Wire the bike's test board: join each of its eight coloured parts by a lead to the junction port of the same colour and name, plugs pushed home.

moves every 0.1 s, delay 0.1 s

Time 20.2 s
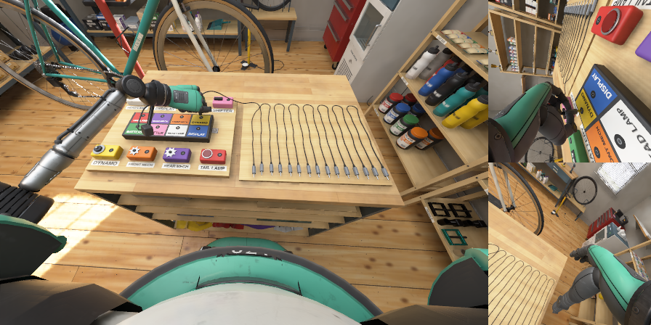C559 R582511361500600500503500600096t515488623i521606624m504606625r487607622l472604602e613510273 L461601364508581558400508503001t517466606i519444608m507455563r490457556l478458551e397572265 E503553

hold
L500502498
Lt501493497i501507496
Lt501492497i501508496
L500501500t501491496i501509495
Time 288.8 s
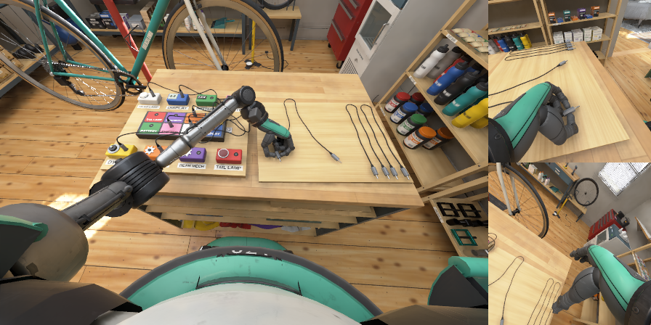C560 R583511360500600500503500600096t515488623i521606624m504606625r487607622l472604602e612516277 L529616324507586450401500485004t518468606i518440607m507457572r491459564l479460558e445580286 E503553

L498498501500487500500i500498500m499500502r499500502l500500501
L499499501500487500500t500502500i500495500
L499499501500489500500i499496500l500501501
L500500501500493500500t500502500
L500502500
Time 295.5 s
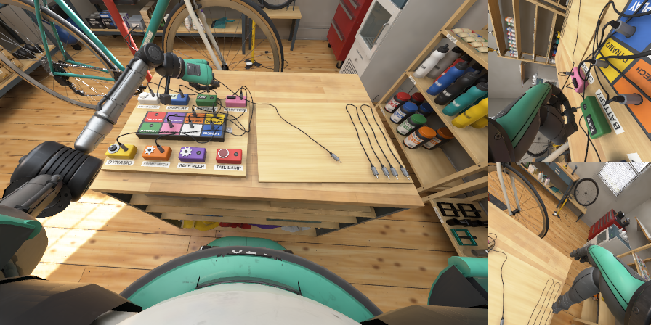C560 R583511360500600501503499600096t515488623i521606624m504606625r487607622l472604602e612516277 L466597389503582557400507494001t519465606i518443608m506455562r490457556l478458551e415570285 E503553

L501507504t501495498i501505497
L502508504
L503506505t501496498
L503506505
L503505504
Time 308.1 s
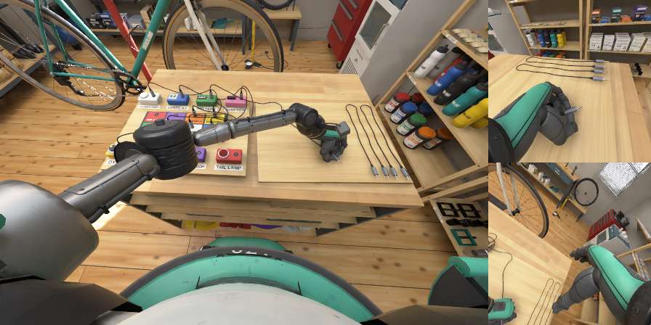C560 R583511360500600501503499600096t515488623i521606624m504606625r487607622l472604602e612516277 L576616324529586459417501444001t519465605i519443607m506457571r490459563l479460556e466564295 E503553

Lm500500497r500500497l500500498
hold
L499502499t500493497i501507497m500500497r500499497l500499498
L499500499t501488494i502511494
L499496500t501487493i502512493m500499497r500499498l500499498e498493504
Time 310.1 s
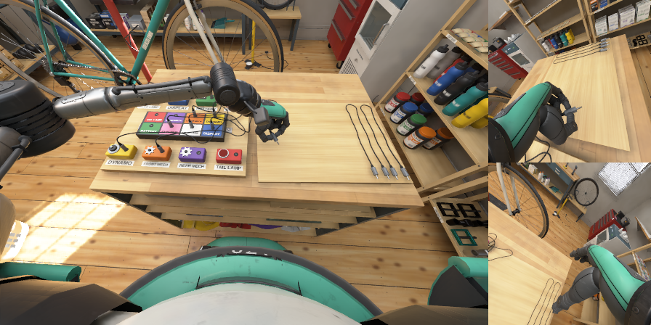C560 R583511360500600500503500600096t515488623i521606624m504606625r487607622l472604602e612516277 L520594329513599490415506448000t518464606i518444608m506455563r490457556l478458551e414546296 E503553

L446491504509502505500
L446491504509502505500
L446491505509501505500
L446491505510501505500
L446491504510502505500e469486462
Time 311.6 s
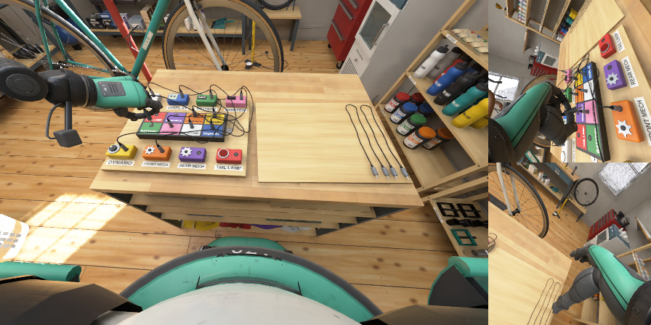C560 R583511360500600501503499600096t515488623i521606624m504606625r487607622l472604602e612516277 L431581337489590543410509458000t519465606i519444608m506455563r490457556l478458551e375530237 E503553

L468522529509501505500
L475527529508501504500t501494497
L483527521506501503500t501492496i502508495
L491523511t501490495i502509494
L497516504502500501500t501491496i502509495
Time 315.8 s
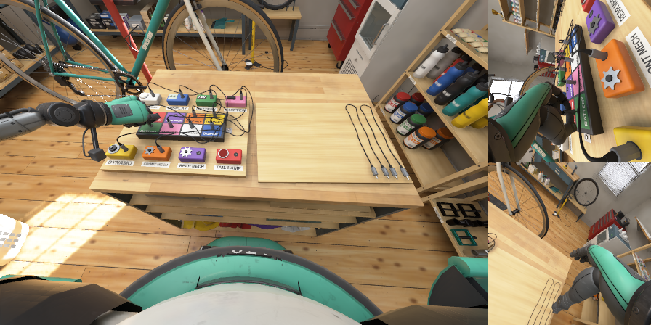C560 R583511360500600501503499600096t515488623i521606624m504606625r487607622l472604602e612516277 L419601350484581556408508461000t517465606i518443609m506455562r489457556l478458551e375533243 E503553

hold
Lt505474482
hold
hold
L498505499
L499505500
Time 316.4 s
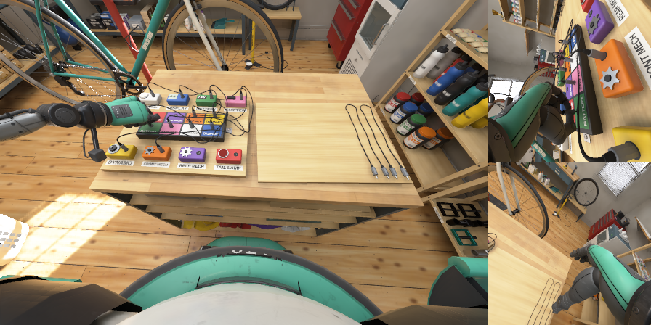C560 R583511360500600501503499600096t515488623i521606624m504606625r487607622l472604602e612516277 L418601350484581556408509461000t517464607i518442609m506455562r489457556l478458551e375533243 E503553

hold
L499505500
L499504500
L499504500
hold
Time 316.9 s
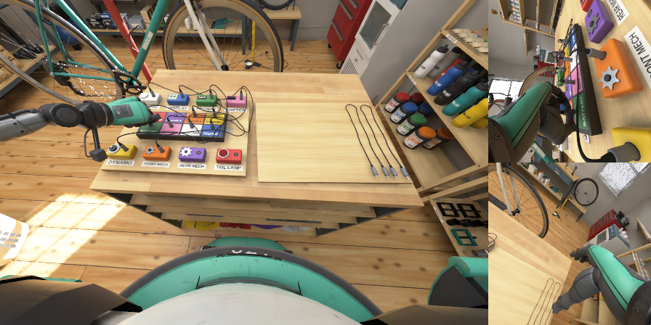C560 R583511360500600501503499600096t515488623i521606624m504606625r487607622l472604602e612516277 L419602351483581556408508461000t517464607i518442609m506455562r489457556l478458551e375534243 E503553

L499505500
hold
hold
hold
L500506500
L499507500
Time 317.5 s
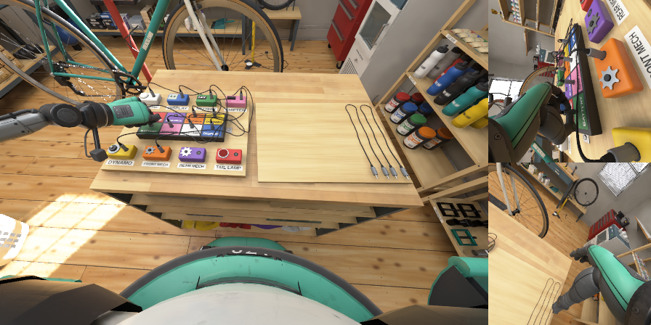C559 R583511360500600501503499600096t515488623i521606624m504606625r487607622l472604602e612516277 L419602351483581556408508461000t516464606i518442609m506455562r489457556l478458551e375534244 E503553

L499508499
L499509499
L499510498
L499511499
L499512499
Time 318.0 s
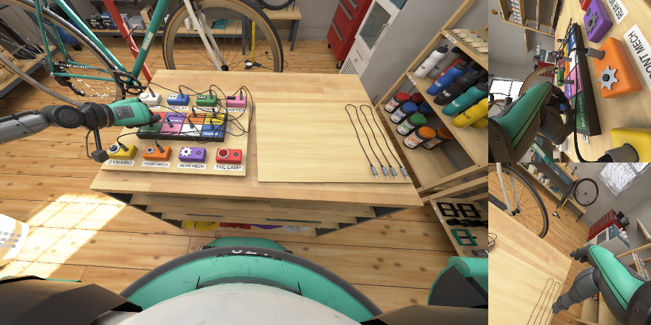C559 R583511360500600501503499600096t515488623i521606624m504606625r487607622l472604602e611516278 L418603351483581556408509461000t516464606i518442609m506455562r489457556l478458551e375534244 E503553

hold
hold
hold
L499505499t505477484i506524481m500500501r500501501l501501500
L500503500t503488493i503513490m500501505r500502504l501502502
L500502500t502501499i500499497m500502508r501502507l501502506
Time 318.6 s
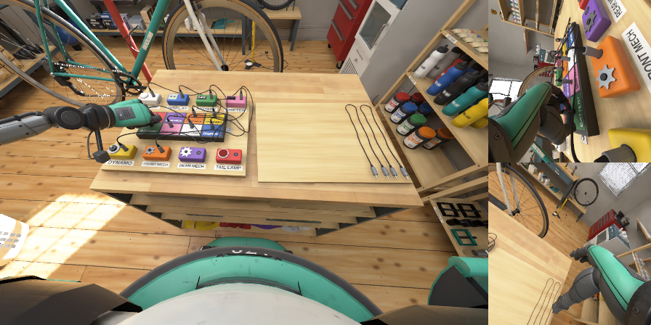C559 R583511360500600501503499600096t515488623i521606624m504606625r487607622l472604602e612516277 L419604351483581556408508461000t516464606i518442609m506455563r489457556l478458551e375534244 E503553

L500500499t501507502i499493499m500501507r500502508l501502507
L500493499t501509502i499492499m500500507r500501507
L500486499t500507501m500500505r500501505
L501484499t500502499i500498500m500499506l500500502
L500486499m500499503r500500501l500500501
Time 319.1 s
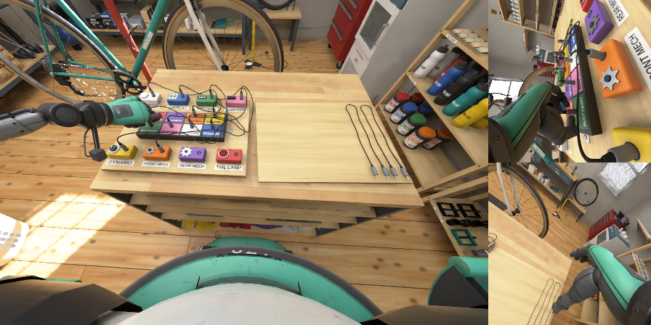C560 R583511360500600501503499600096t515488623i521606624m504606625r487607622l472604602e612516277 L419601350483582555408508461011t517471608i517435608m507457571r490460566l479461559e376533243 E503553

L500491499i500501500r500500499
hold
hold
hold
hold
L501494498
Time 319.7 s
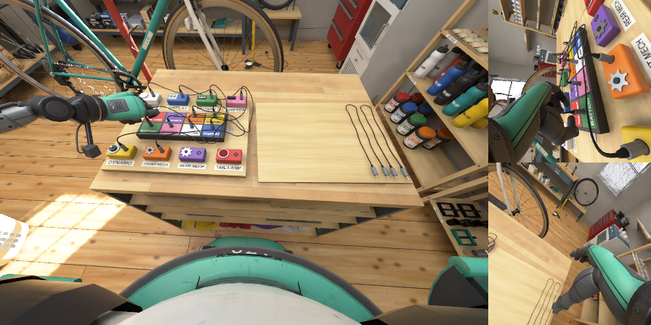C560 R583511360500600501503499600096t515488623i521606624m504606625r487607622l472604602e612516277 L419597350483582555408508461011t517471606i517435608m507456574r490460566l479461560e375532241 E503553

L502487496
L504478492
L509472489498500499500
L521476488495499498500
L533484489493499497500
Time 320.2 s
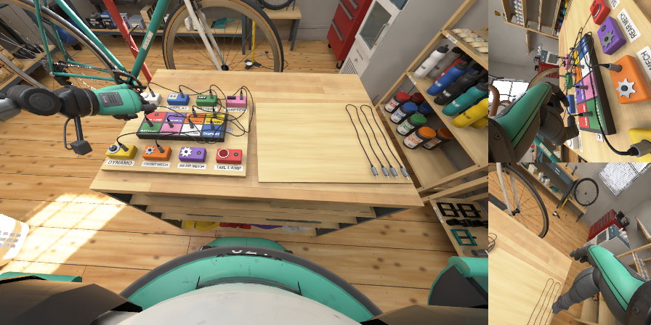C560 R583511360500600500503500600096t515488623i521606624m504606625r487607622l472604602e612516277 L421588347484582555408508461011t517471606i518435608m507456574r490460566l479461560e375530238 E503553

L544491490491499496500
L550495490489498495500
L553497489488498495500
L553497489488498495500e508506534
L553498489488498494500e511504536
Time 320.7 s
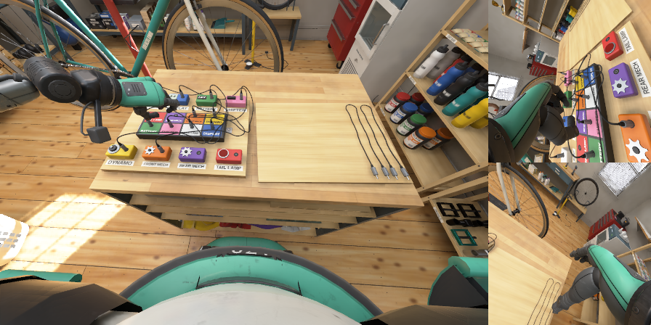C560 R583511360500600500503500600096t515488623i521606624m504606625r487607622l472604602e612516277 L445584341489591539410508456011t517471606i518435608m507456574r490460566l479461560e376533247 E503553

L553498489488498494500e514503538
L553499489488498495500e517504539
L553498489488498495500e520504539
L553498489488498494500
L552499489488498494500
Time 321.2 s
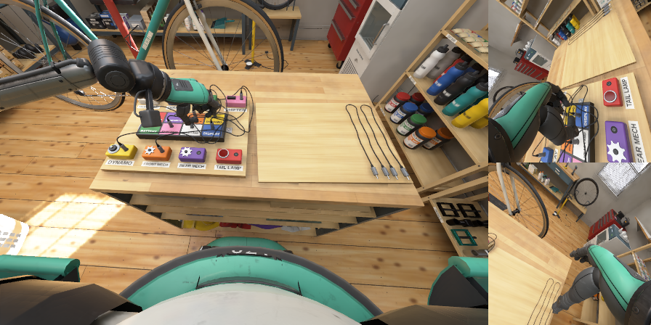C560 R583511360500600501503499600096t515488623i521606624m504606625r487607622l472604602e612516277 L474583335498598517413507451011t517471606i518435608m507456574r490460566l479461560e384535268 E503553

L552498490488498494500
L552499490489498495500
L551505489489498495500e532506530
L549512489489498494500e532509525
L546520490488498494500e532514521
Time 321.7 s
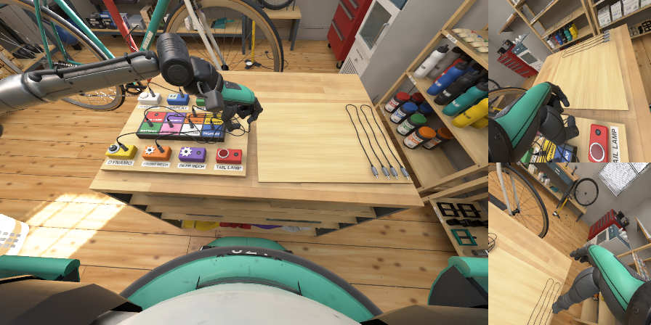C560 R583511360500600501503499600096t515488623i521606624m504606625r487607622l472604602e612516277 L503583329508600495415504447011t517471606i518435608m507456574r490460566l479461560e400539287 E503553

L544527491488498494500
L543530491489498494500
L541530492490498495500
L532529493492498496500
L521527495495498497500
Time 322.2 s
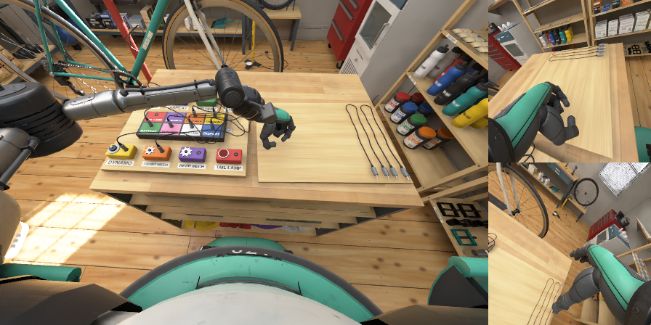C560 R583511360500600500503500600096t515488623i521606624m504606625r487607622l472604602e612516277 L528597323518595474417500444011t517471606i518435608m507456574r490460566l479461560e418549297 E503553

L510520498498499498500
L502513500
L499506500
hold
hold
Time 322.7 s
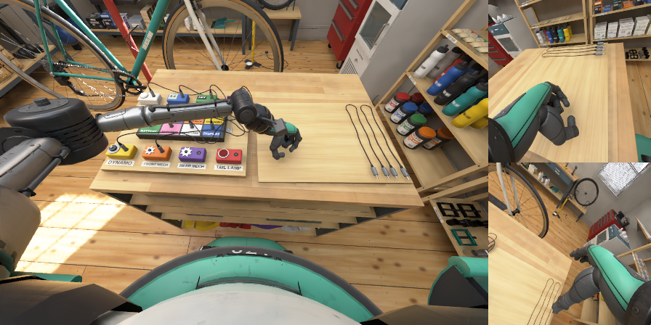C560 R583511360500600501503499600096t515488623i521606624m504606625r487607622l472604602e612516277 L534607322522593469418500442011t517471606i518435608m507456574r490460566l479461560e423555297 E503553

B500499500
B500494500
B500486500
B500475500
B500466500
B500458500
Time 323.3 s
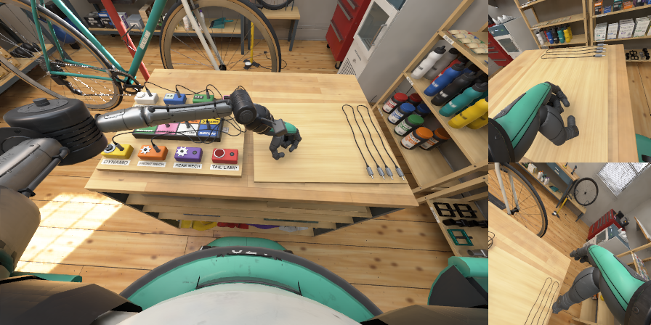C560 R583510360501600500503500600096t515488623i521606624m504606625r487607622l472604602e613516277 L535606322522593469418500442011t517471606i518435608m507456574r490460566l479461560e425555297 E503553

B500452500
B501448500
B501446500
B500445499
B500446499
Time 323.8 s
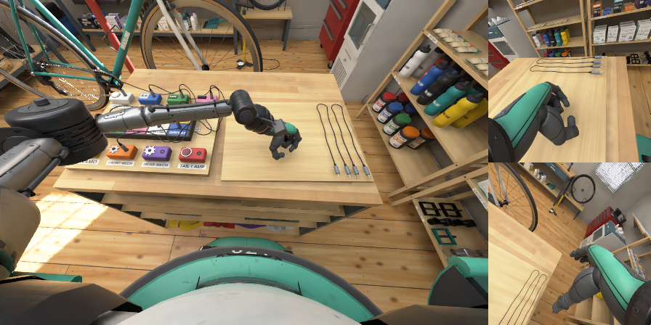C560 R583511360500600501503499600096t515488623i521606624m504606625r487607622l472604602e612516277 L534607322522593470418500442011t517471606i518435608m507456574r490460566l479461560e423555297 E503553

B500450500
B500456500
B500463500
B500472500
B500482500
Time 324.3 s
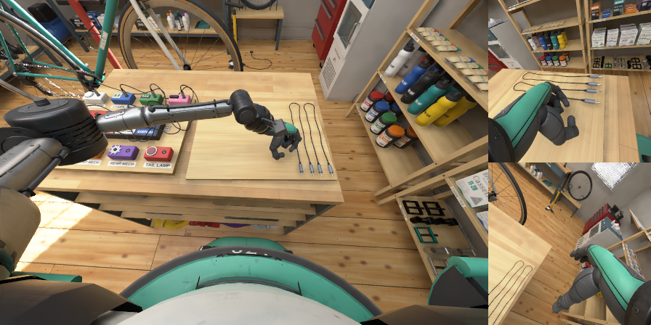C560 R583511360500600501503499600096t515488623i521606624m504606625r487607622l472604602e611516277 L534607322521593470418500442011t517471606i517435608m507456574r490460566l479461560e422555297 E503553

B500492500
hold
hold
hold
hold
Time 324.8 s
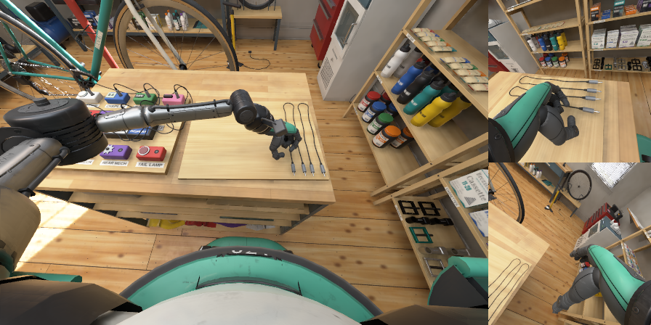C560 R583511360500600501503500600096t515488623i521606624m504606625r487607622l472604602e612516277 L534607322522593470418500442011t517471606i518435608m507456574r490460566l479461560e424555297 E503553

hold
hold
hold
hold
L503502496500501500500
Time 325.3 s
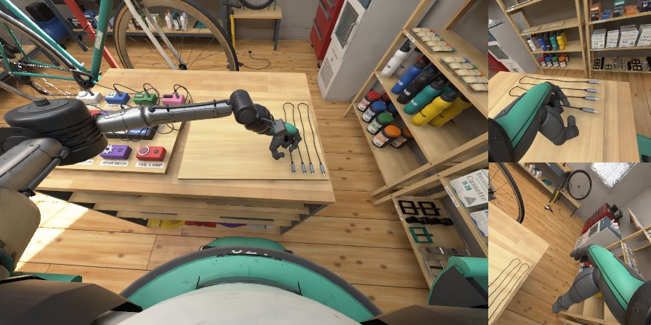C560 R583511360500600501503499600096t515488623i521606624m504606625r487607622l472604602e612516277 L534607322522593469418500442011t517471606i518435608m507456574r490460566l479461560e423555297 E503553

L507505492500503500500
L511507487500504500500
L512509485500504500500
L511510486500504500500
L508510489
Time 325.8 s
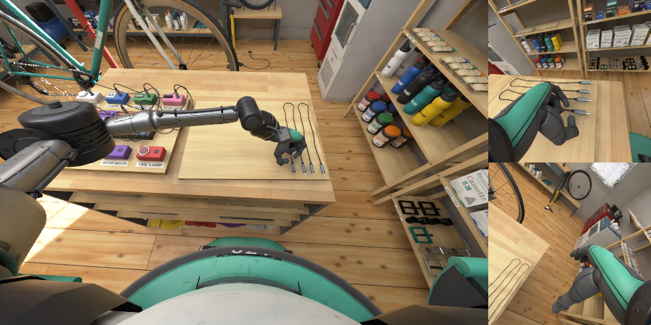C560 R583511360500600500503500600096t515488623i521606624m504606625r487607622l472604602e612516277 L538610317520593468415500447011t517471606i518435608m507456574r490460566l479461560e426557297 E503553

L505510493500501500500
L502509496
L500508499
L500507500
L500505500
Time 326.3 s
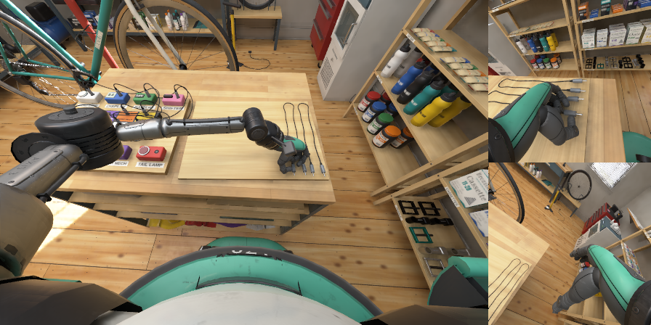C560 R583511360500600501503499600096t515488623i521606624m504606625r487607622l472604602e612516277 L541615314519593468414500449011t517471606i518435608m507456574r490460566l479461560e429560297 E503553

L500504499
hold
hold
Lt500499501
Lt500496501i500505501
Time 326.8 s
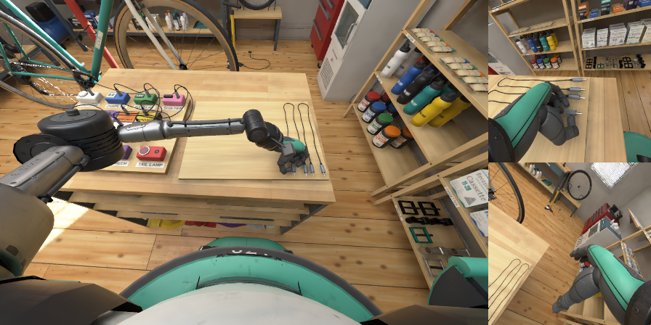C560 R583511360500600501503499600096t515488623i521606624m504606625r487607622l472604602e612516277 L541616314519593468414500449011t517471606i518435607m507456574r490460566l479461560e429560297 E503553

hold
Lt500496500
Li501505500
Li501505500
Li500502500
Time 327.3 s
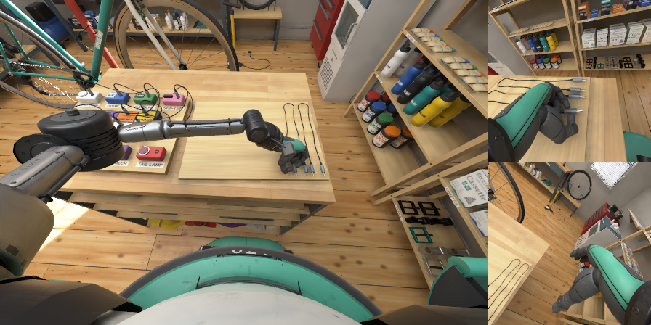C560 R583511360500600501503499600096t515488623i521606624m504606625r487607622l472604602e612516277 L541616314519593468414500449004t518467606i518440608m507456574r490460566l479461560e429560297 E503553

Li500500499m500500499
L499503500t500497498i500502498m500500497r500500497l500500498
Lt500496498i500503498l501500497
Li501505499m500500497r500500497
Lm500500497r500500497l501499497
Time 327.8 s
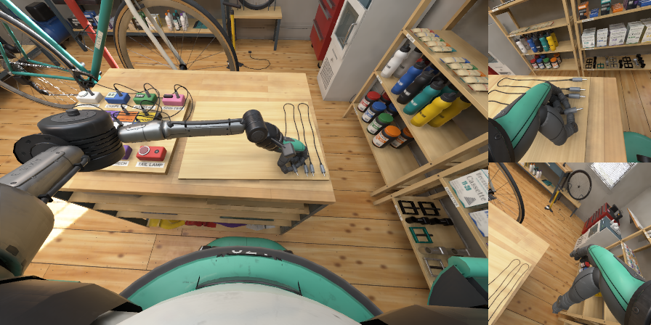C560 R583511360500600501503499600096t515488623i521606624m504606625r487607622l472604602e612516277 L541616314519593468414500449002t519466605i519442606m507456572r490460564l479461558e429560297 E503553

Lt500496499m500500497r500500497
Lm500500497r500500497l500500498
Lm500500497r500500497l500500498
hold
Li500504499m500500497r500499497l500499498
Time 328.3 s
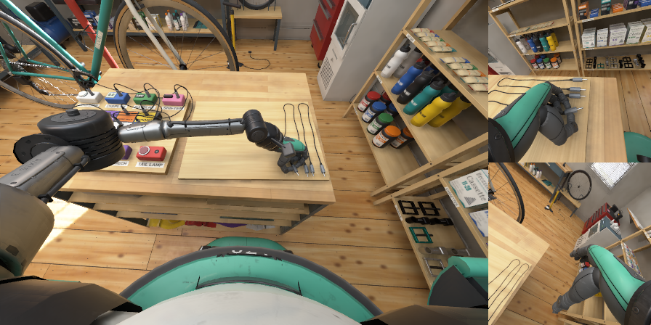C560 R583511360500600501503499600096t515488623i521606624m504606625r487607622l472604602e612516277 L541616314519593468414500449001t519466606i519443607m507456567r490460560l479460554e429560297 E503553

hold
Lt499496498m500500497l500499498
hold
Lm500499498r499499499l500499499
hold
hold
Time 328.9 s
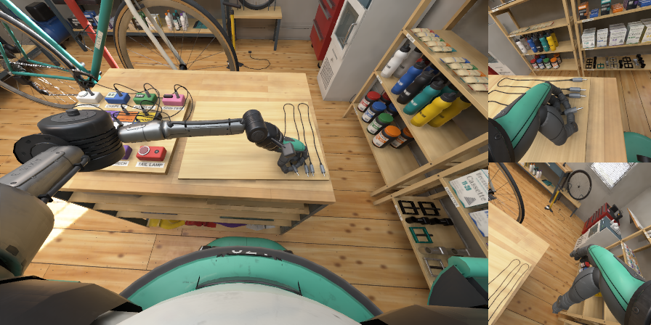C560 R583511360500600501503499600096t515488623i521606624m504606625r487607622l472604602e612516277 L541616314519593468414500449001t519465606i519443607m507456563r490459557l478459551e429560297 E503553

Lr500498499
hold
hold
hold
hold
L499500500
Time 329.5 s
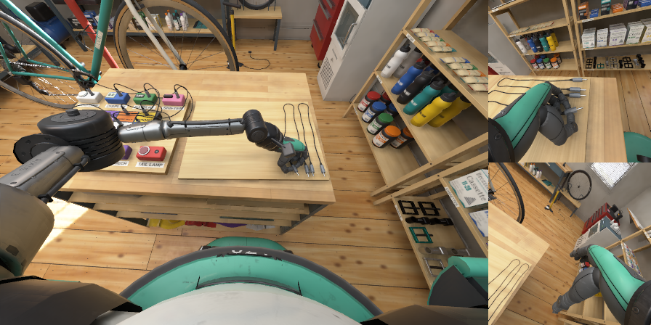C560 R583511360500600501503499600096t515488623i521606624m504606625r487607622l472604602e612516277 L541616314519593468414500449002t519465606i519443607m507455562r490457556l478458551e429560297 E503553

L499497500500500500500t500492496i501507497m500500501r500500501
L499490500t500487493i502511494
L499481501t500491496i501508496
L496474501t500495497i501504498r500500499
L491472500502500501500m500500499e489483503
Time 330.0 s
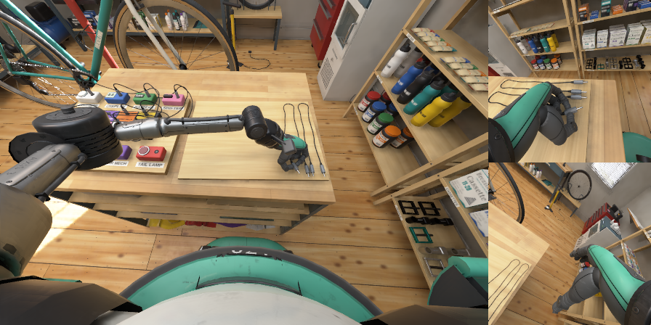C560 R583511360500600500503500600096t515488623i521606624m504606625r487607622l472604602e612516277 L540612314519593468414500449001t518465606i519444607m507455563r490457557l478458551e428559297 E503553

L477475502505501501500e478481499
L462482503507502502500t500494497i501505498
L452486504508503503500t500493497i501507497
L448488504510503503500t500491496i501508496
L447489504510503503500t501490495i502509495
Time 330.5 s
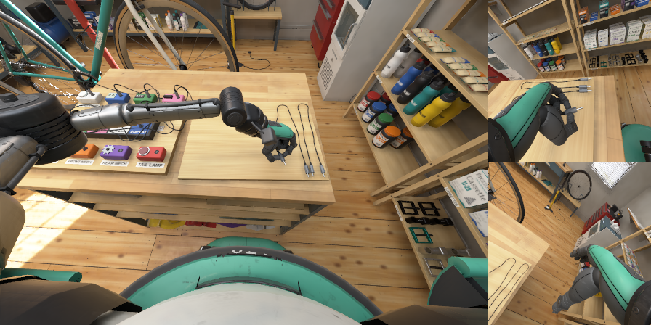C559 R583511360500600500503500600096t515488623i521606624m504606625r487607622l472604602e612516277 L525601316516596477413503451001t518465606i519443607m507455562r490457556l478458551e414550294 E503553

L447489505510503504500t501488493i502510494
L447489505510503504500t501487493i502511494
L447489505510503504500e463482467
L447489506510503503500t502486493i503513494
L447489507510503503500
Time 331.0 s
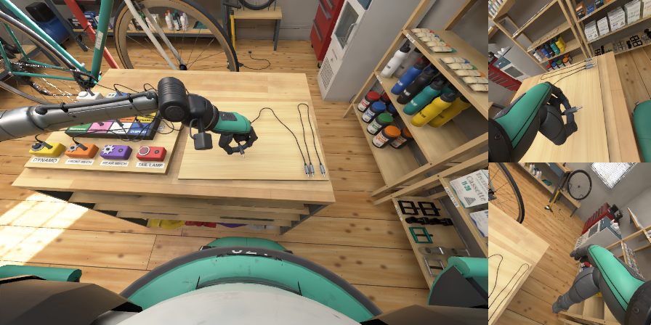C560 R583511360500600500503500600096t515488623i521606624m504606625r487607622l472604602e612516277 L496595318509600496411506456000t518465606i519444607m507455562r490457556l478458551e392542278 E503553

L448490507510503504500
L448490508510503504500
L448490508510503504500
L447490506509503503500
L447490505510503503500
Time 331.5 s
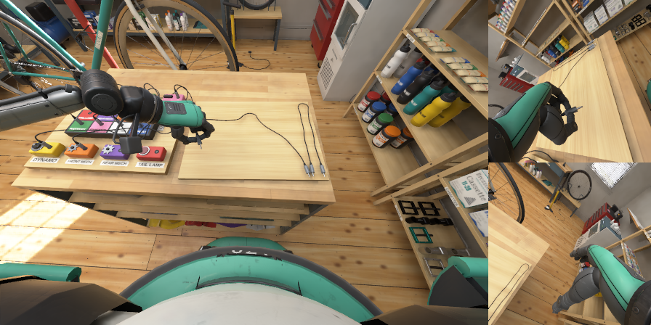C560 R583511360500600500503500600096t515488623i521606624m504606625r487607622l472604602e612516277 L467589323503599515408508462000t519465606i519444608m507455562r490457556l478458551e378535255 E503553

L447490504510502504500
L447490503510502504500t500488493i502511494
L447490503510503504500t500492495i501507496r500499500e497493460
L447490502510503503500t500494496i501505497e501495464
L447491502510503503500t500492495i501507496e502496466
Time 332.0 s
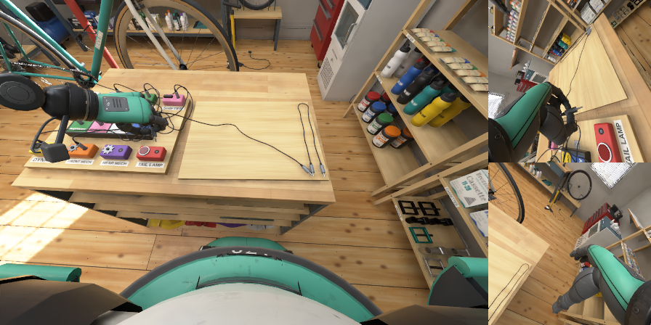C560 R583511360500600500503500600096t515488623i521606624m504606625r487607622l472604602e612516277 L438583325498594534406509468000t518465606i519444608m507455562r490457556l478458551e375529231 E503553

L448500502510503504500t500493497i501506497
L451509503510503504500
L455518504510503504500
L460526503509502503500
L471528501507501503500
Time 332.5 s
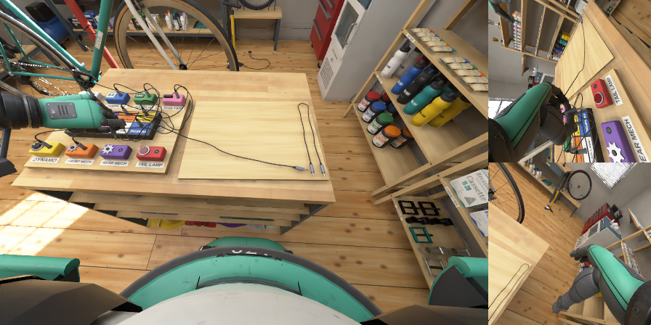C560 R583511360500600501503499600096t515488623i521606624m504606625r487607622l472604602e612516277 L410584326495586551404509475001t518465606i519444608m507455562r490457556l478458551e376528218 E503553

L483525500504501502500
L493518500502501501500
L499510500
L500504500
hold
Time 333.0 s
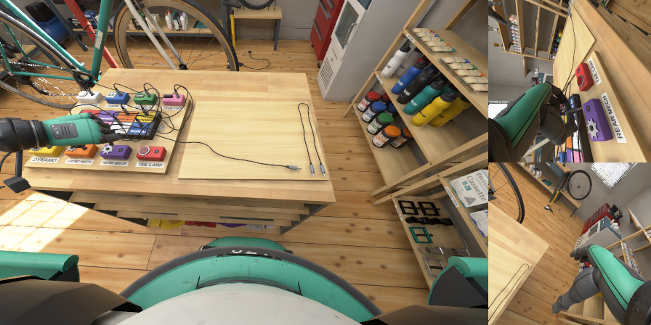C560 R583511360500600501503499600096t515488623i521606624m504606625r487607622l472604602e612516277 L402596327493582557403508477001t518465606i519444608m507455562r490457556l478458551e376530218 E503553

hold
L501500500
hold
hold
hold
